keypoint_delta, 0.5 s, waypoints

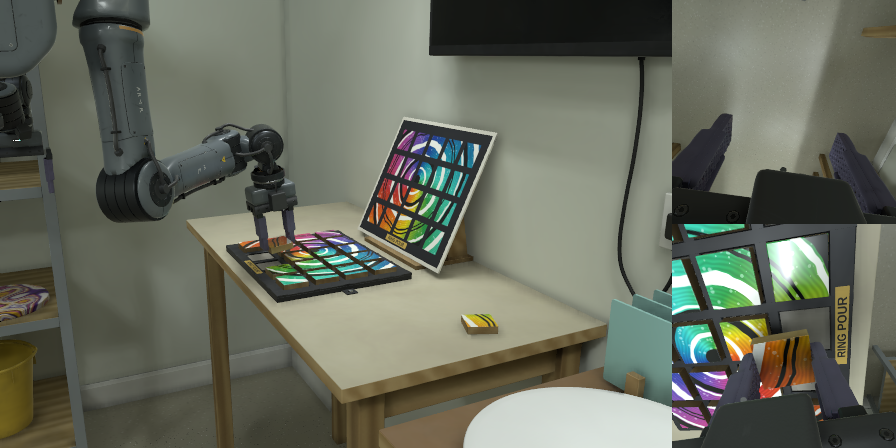R -127 383 1279, 9 99 9, -88 12 -45, 49. L -671 279 1329, 0 100 0, 91 0 42, 94. Base. Camera 1246, 0 26 96, 100 1 0

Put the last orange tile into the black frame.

R468507552477509476483494484 L500500500 B500500500
